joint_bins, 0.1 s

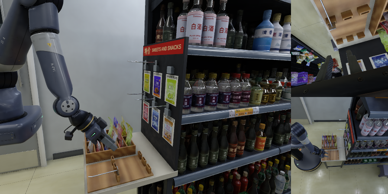R joints 40 52 112 -56 -31 19, 463 -208 886, 66 1 -75, -1 100 0, 34. Torso joints 583. Camera 370 -758 1203, 37 90 -22, 93 -37 3

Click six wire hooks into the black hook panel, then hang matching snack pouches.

129 139 124 136 123 118 79 128
